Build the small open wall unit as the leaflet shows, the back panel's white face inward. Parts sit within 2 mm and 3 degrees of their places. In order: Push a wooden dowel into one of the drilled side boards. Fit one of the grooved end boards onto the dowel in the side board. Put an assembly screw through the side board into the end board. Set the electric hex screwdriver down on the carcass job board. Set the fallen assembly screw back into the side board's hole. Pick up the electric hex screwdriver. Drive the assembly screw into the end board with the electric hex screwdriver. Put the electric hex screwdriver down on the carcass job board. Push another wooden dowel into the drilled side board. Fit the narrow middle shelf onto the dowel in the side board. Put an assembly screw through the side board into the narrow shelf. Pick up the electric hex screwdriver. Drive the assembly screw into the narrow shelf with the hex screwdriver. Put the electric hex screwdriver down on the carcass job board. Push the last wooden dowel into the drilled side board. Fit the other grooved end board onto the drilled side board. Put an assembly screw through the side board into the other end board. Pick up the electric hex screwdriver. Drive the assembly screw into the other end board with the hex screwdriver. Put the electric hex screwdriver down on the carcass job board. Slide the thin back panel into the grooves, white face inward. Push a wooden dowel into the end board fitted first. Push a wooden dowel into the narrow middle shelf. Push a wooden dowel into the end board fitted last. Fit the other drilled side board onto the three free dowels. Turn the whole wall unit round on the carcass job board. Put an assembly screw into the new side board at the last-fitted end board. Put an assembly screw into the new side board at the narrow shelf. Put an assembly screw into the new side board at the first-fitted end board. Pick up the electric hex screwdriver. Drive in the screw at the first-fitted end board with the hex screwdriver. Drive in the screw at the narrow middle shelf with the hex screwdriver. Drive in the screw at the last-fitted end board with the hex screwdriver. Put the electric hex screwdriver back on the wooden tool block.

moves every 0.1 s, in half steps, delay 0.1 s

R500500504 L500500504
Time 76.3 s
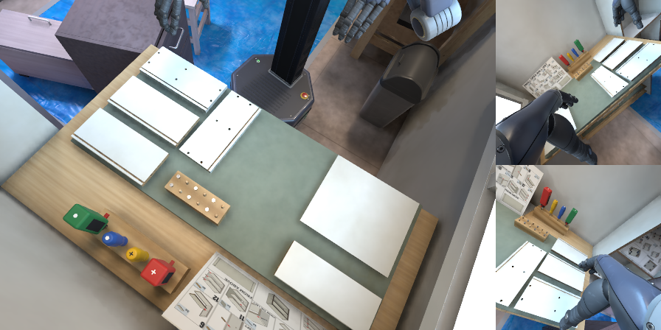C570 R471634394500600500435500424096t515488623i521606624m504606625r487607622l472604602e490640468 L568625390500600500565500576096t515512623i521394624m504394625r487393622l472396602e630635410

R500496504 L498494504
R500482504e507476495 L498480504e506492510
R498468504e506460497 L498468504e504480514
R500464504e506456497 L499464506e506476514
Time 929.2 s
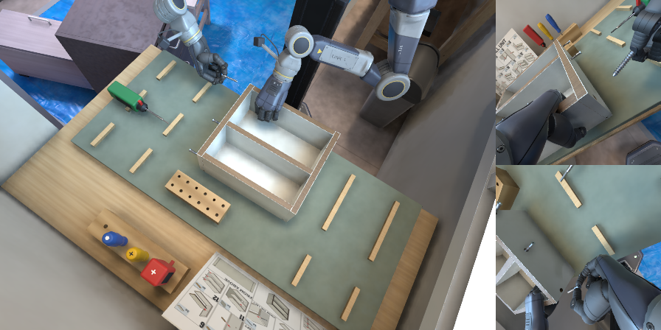C570 R496681386589514457480598492000t517534607i519552608m506544567r490542560l479541554e444628486 L523696368503600504553495585010t513468624i516443625m503442625r487442622l470445609e609665380

R519522490510516485500
R511516492507510490500
R503510495
R496506498500502500500
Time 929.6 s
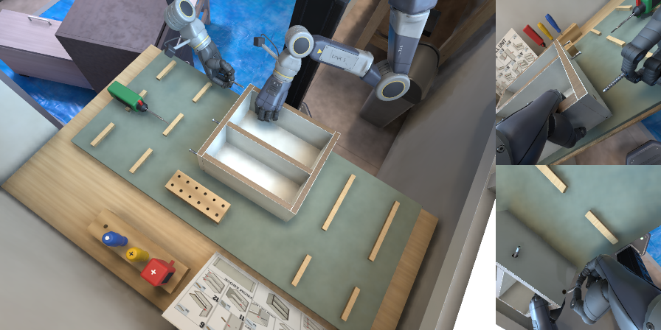C570 R501684384585508448490600500000t517534607i519552608m506544567r490542560l479541554e446631485 L523696368502600504553495585010t513468624i516443625m503442625r487442622l470445609e609665380

R496504500
hold
hold
hold
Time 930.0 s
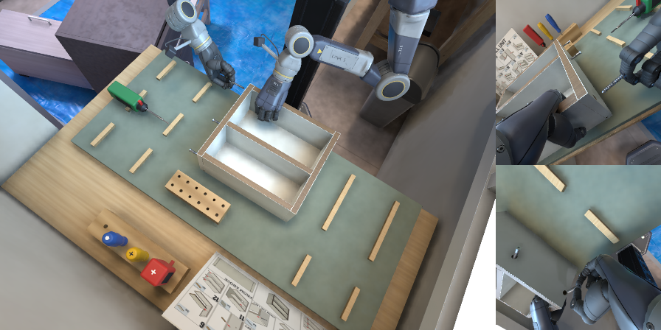C570 R501684384585509448490599500000t517534607i519552608m506544567r490542560l479541554e446631485 L523696368502600504553495585010t513468624i516443625m503442625r487442622l470445609e609665380

hold
R494504499
hold
R494506499
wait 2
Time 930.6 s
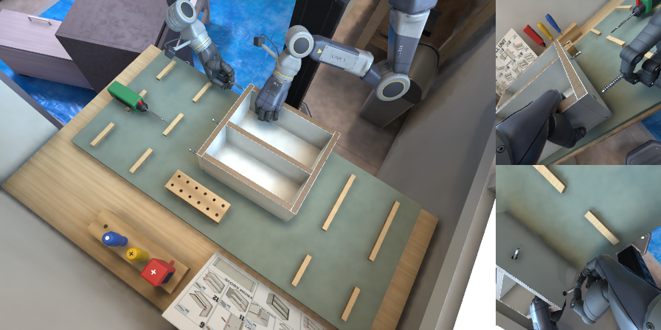C570 R500685384585509448490599500000t517534607i519552608m506544567r490542560l479541554e446631485 L523696368502600504553495585010t513468624i516443625m503442625r487442622l470445609e609665380

hold
R501504498499502497500
R505504496498506495500 Lt499468486m501505498r500504499l504505498
R510506494498508495500
R513506493497506496500
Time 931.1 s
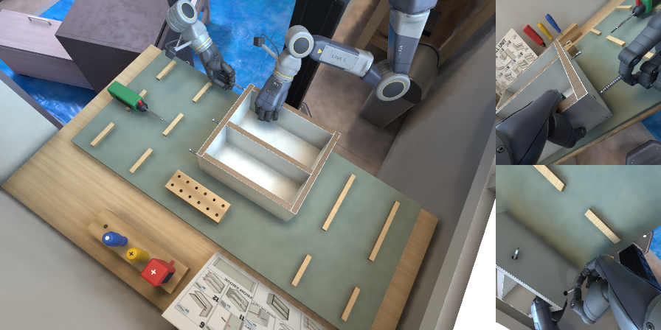C570 R501685383584506445492600499000t517534607i519552608m506544567r490542560l479541554e448633486 L523696368502600504553495585010t513468624i516443625m503442625r486443622l471444609e609665380

R511506492
R508506493500502500500
R506504492
R506504492
